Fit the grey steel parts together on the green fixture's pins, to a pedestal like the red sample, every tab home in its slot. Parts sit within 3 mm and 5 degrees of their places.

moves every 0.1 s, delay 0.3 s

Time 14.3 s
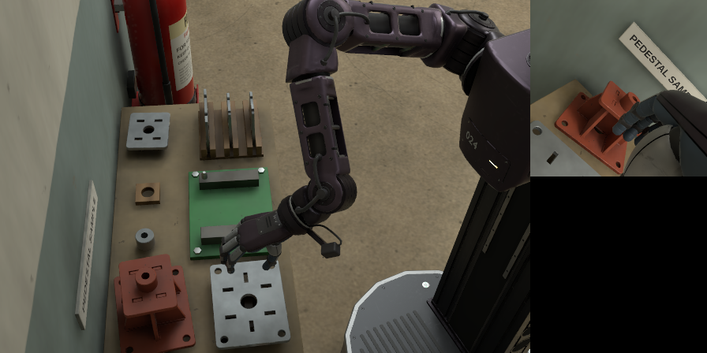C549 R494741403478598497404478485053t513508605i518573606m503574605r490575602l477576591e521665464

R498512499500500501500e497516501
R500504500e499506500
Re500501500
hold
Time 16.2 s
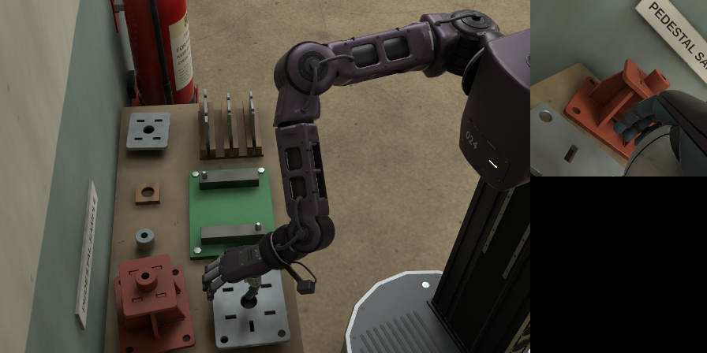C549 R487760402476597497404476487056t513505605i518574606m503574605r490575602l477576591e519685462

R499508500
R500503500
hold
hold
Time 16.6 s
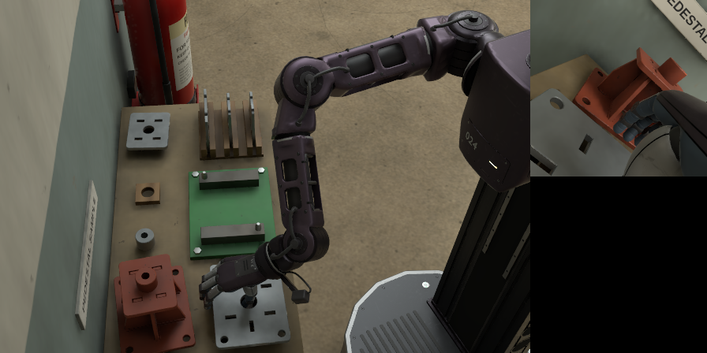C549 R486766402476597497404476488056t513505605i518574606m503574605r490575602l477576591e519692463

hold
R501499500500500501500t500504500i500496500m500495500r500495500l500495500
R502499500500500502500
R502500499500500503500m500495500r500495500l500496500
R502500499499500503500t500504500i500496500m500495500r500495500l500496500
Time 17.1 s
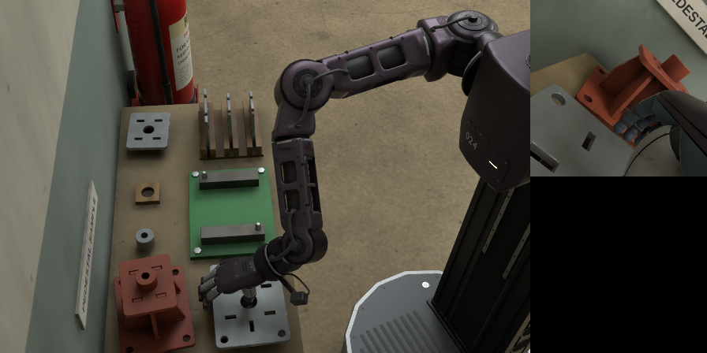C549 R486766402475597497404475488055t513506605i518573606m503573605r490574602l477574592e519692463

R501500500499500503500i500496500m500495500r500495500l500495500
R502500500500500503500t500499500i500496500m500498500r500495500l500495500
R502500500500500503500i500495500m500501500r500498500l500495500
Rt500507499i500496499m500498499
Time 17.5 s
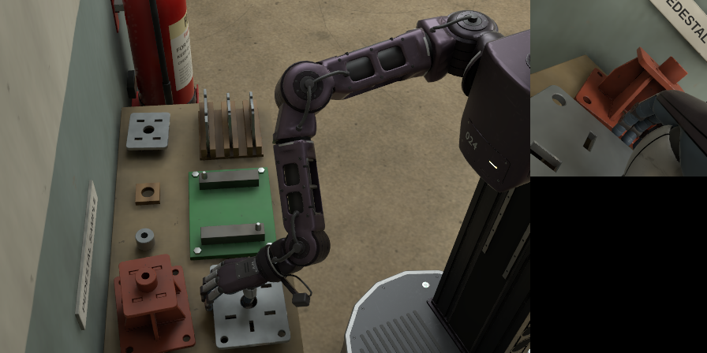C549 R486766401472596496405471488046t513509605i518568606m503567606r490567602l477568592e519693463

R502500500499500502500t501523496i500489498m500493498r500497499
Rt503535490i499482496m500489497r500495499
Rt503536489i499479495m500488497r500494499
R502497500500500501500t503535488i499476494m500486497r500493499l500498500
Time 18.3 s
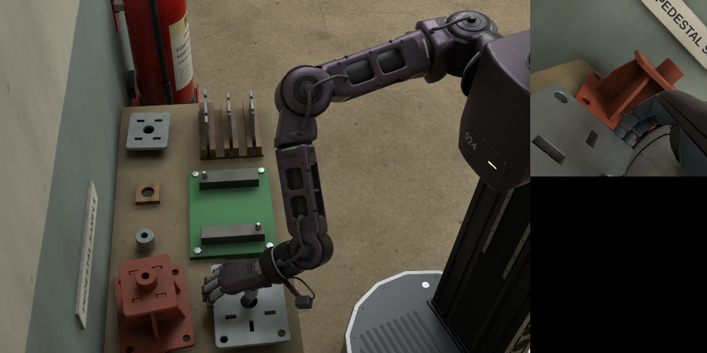C549 R486767402466594496407466487037t514515604i517564605m503565605r489565602l477561592e519694462

R498469520e493476521
R496482531t500531489i499477494m501486496r500496500e492483528
R494494537e493489529
R494495538501500499500e494493531
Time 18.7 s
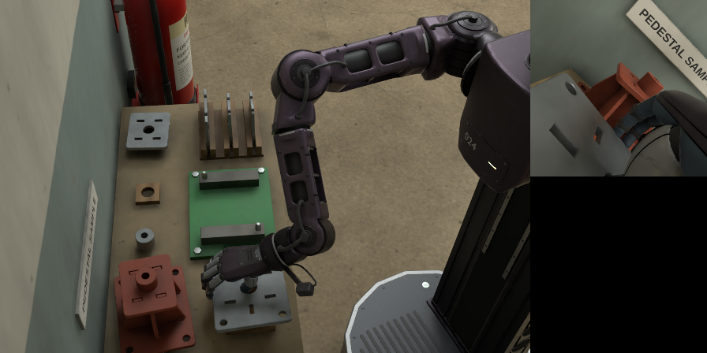C549 R485756405466594495407465488034t515518603i518564605m503565605r490561601l477561592e517686468

R495496537e495495533
R495496537e497493532
R495497537500501499500e499493531
R495497537e500495533
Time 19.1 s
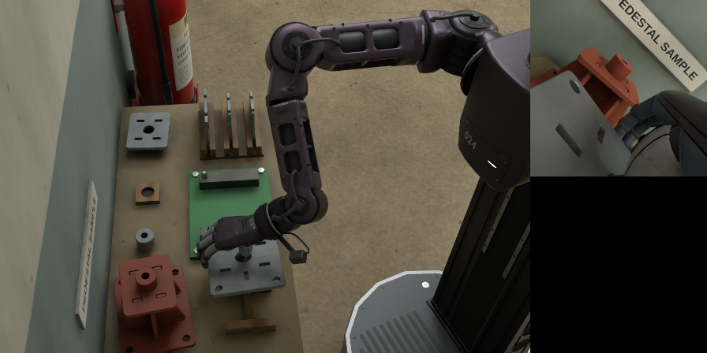C549 R482755420465594496407465488035t514517603i517564605m503565606r490561602l477561592e515683481

R495495537e501493536
R495494537e503497539
R495496537501500499500
R495496536
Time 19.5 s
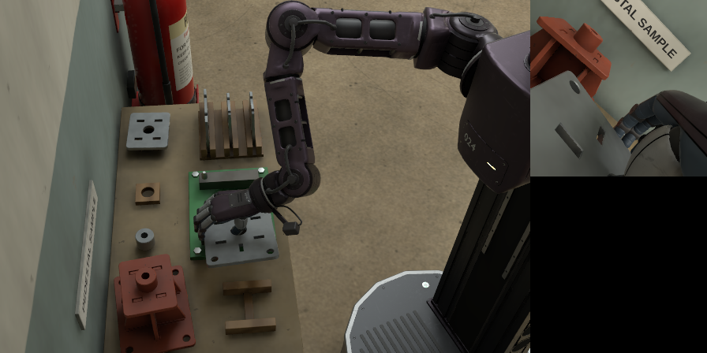C549 R479755435465593496407464489035t514517603i517564605m503565606r490561602l477561592e514681494

R495498533e510517544
R497500529e511520540
R498502524t500531490i500478494r500495499
R499501516e508506519
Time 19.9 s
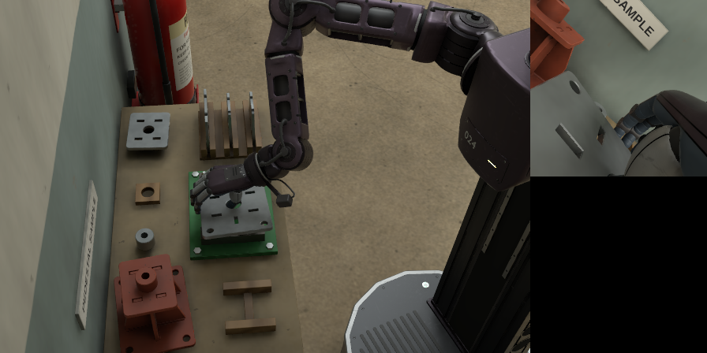C549 R476755450464593496408464488035t513517603i517564605m503565606r490561602l477561592e517685511

R498502513
Rt501533489i498480495m499489497
hold
hold
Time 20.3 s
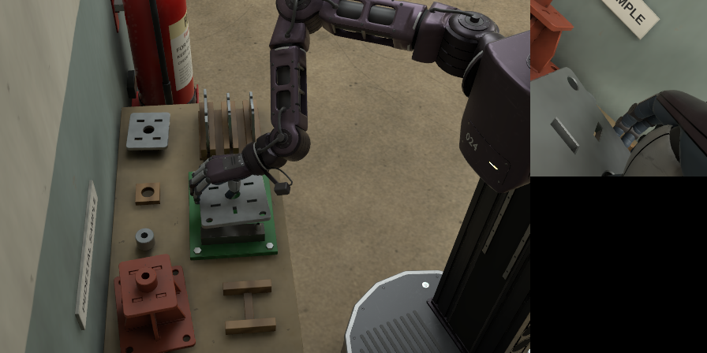C549 R476756454464593496408463487034t517517603i519564605m504564605r490560602l477561592e520689519

hold
R500501511504502499500
R499501513508501500500
R498502515512501501500
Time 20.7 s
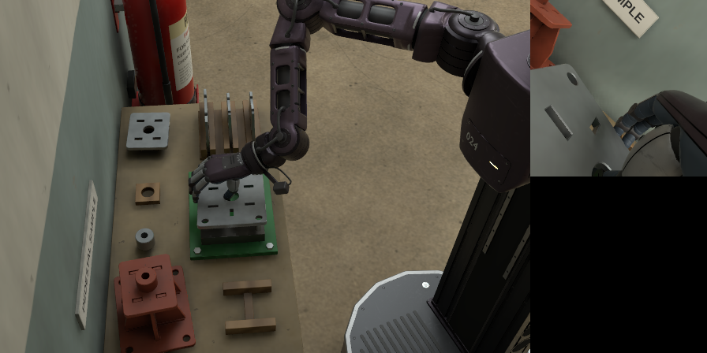C549 R476756455464593496408463487034t521518603i519565606m503564606r490560601l477561592e520689519

R497502517513501502500
R497502517512502501500
R500497506508500500500t497531488m501488496
R503494499505500500500
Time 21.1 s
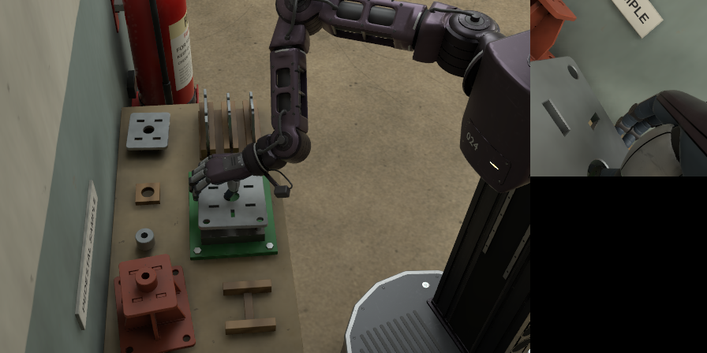C549 R474758460460591510409462483033t521519603i517565606m503564606r489560602l477561592e520689517

hold
R503496498500500498500
Rt498530489
R502496500
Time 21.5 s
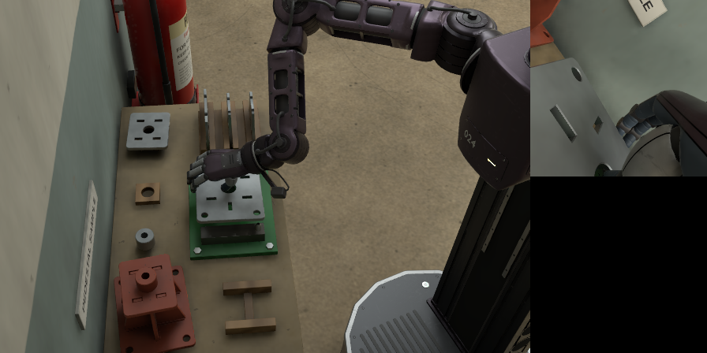C549 R474758462458589517410462479033t521519603i517565606m503565606r489560602l477561592e519689516

R503496498501500497500
R504497495504500496500
R504499493506500496500
R504500493506500496500
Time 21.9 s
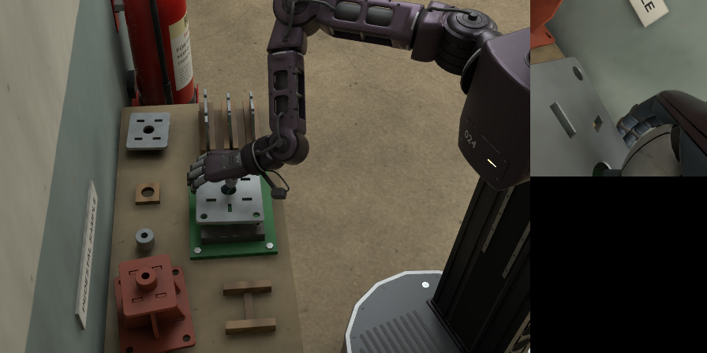C549 R474758462460590518409463479033t522519603i517565606m503565606r489560602l477561592e519689515

R504502495
R503503498
R503503500500500498500
R503504500e499499496
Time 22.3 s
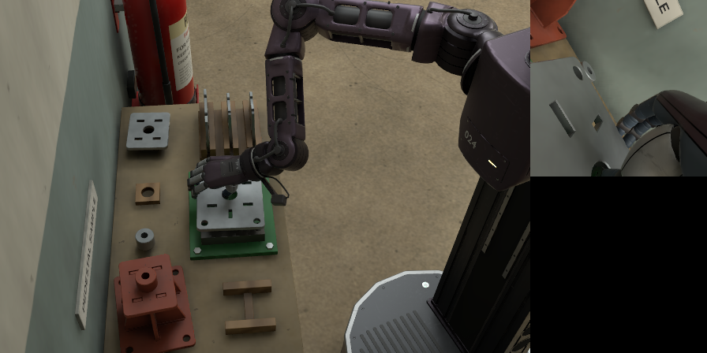C549 R475760460463590524408468477033t522519603i517565606m503564606r489560602l477561592e517689511

R503504499
R502503499
R502501499500500499500t498530489r500495499
hold
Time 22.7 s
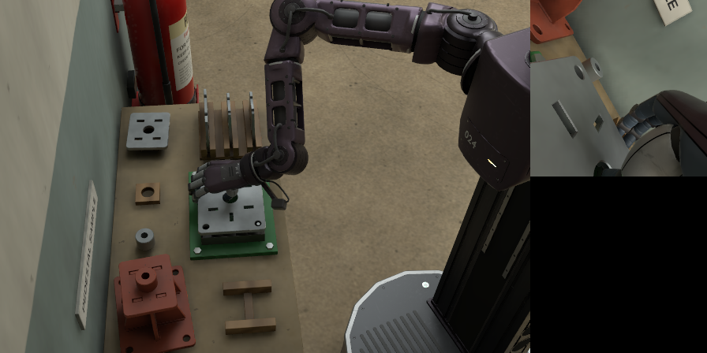C549 R475763460463590524408468476033t522519603i517565606m503565606r490560602l477561592e517690509

hold
R501501499500500500500t498523493i500484496m500491497r500496499
Rt499508498i500494499m500497499r500499500
Rt500499500i500501500m500501500r500501500l500501500
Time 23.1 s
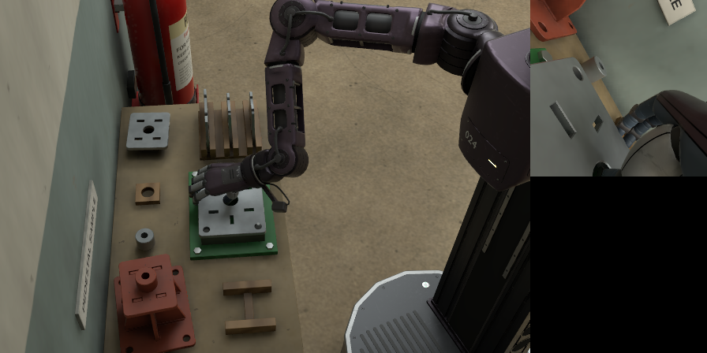C549 R475764460462589524408468476033t522520603i517565606m503565606r489560602l477561592e517691509

R501500500500501498500t500497500i500503500m501503500r500503500l500504500
Rt500495500i500505500m500505500r500506500l500506500
Rt495488502i500510500m501510500r501511501l500513500
Rt492487502i500507500m500507500r501515500
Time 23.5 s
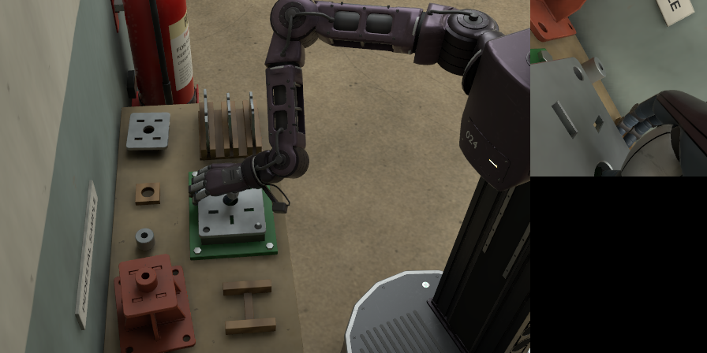C549 R475764460461589524409467476037t522517603i517567605m503567606r489561601l477562592e517691509

Rt493492501i500503500m500503500r500509500l500507499
R502501500t494494500i500499500r500503500
Rt495496500
R502500500t494495500
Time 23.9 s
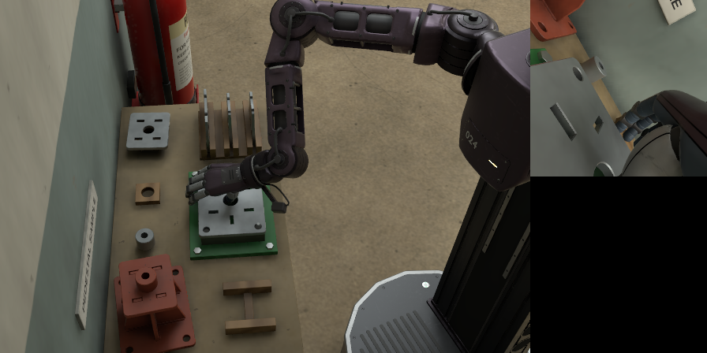C549 R475764460462589524408468477055t516507605i517575606m503575606r490575602l477575592e517691509

R504494499
R506488498
R507481497t496497499
R506478497
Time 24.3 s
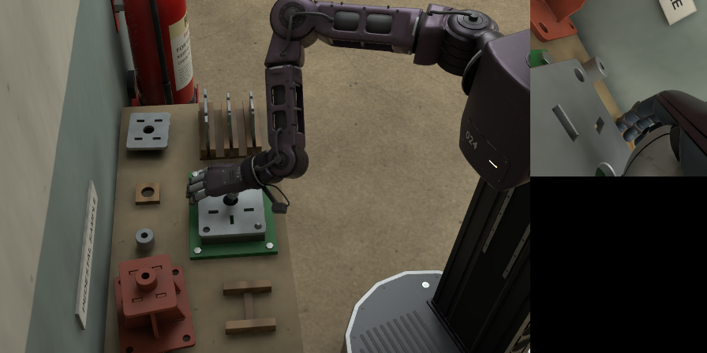C549 R475764459463590524408468477057t513505605i517574606m503574606r489574602l477573592e517691509

R504478498t496499499
R502481500t495500499
R501488500t499502500e501491503
R501495499t502503501e500493501
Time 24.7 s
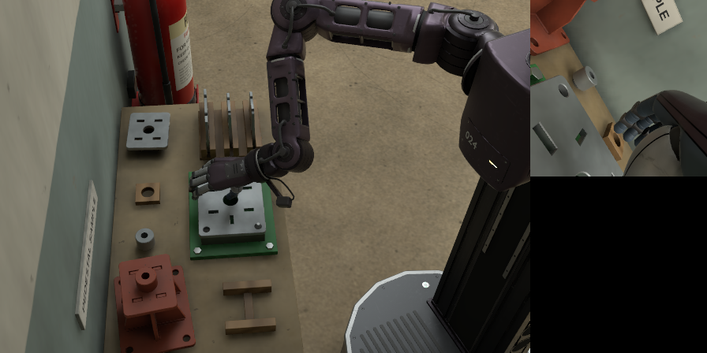C549 R477756458462589524408468477060t511502604i517574606m503574606r490574602l477574592e517687511

Rt503502501
hold
hold
hold
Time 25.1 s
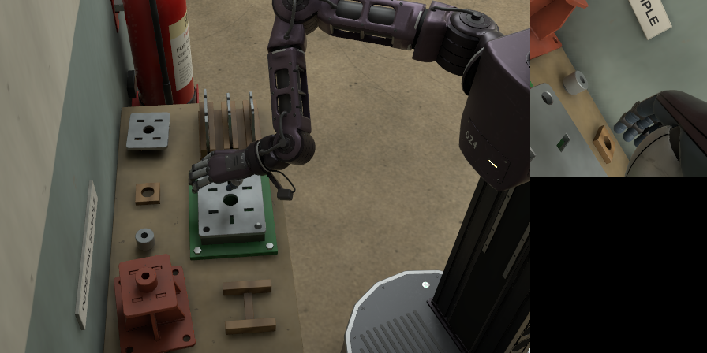C549 R477753458462589524408468477057t511504605i517574606m503574606r490574602l477574592e518685511

Rt501497500i501504500m501502500r500494499l500501500
Rt501491500i502509500m501507500r500479492l502486501
Rt500487499i502513499m502512500r501464474l505464490
Rt500488498i502508499m502513499r502468461l505460471
Ri501506498r502482464l503476459
Ri501503499r501495479l500493470
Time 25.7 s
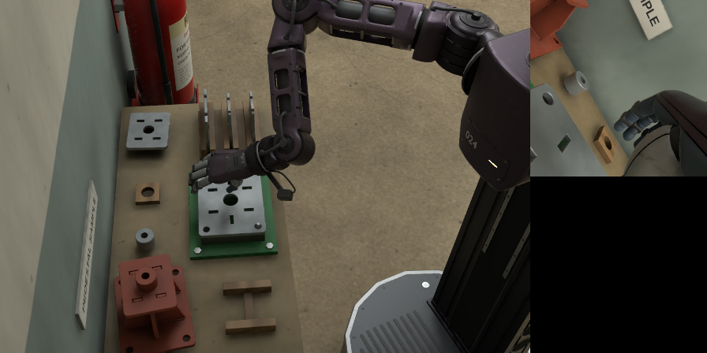C549 R477753458463589524408468476068t513499605i519581606m504579606r490559597l478565593e517685511

Rl500501488
Ri500501500r500500498l501500497
Rr500500499l501500498
R501497503500500499500t500516501i500485501m500488500l500501498
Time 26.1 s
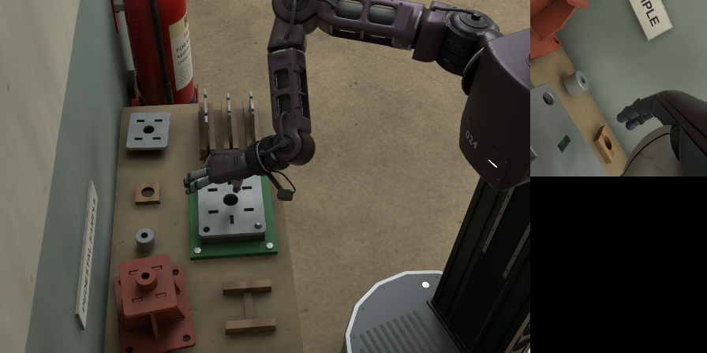C549 R477753458463589524408468476081t512489603i520589604m506589605r492533557l482532553e517685511

R500491509499500498500t500517501i500484501m500487500l500501498
R498483519497501497500i500486500m500487500
R496474529496502495500t500512500i500488500m500488500
R495470539495502492500t500514500i500487500m500488500
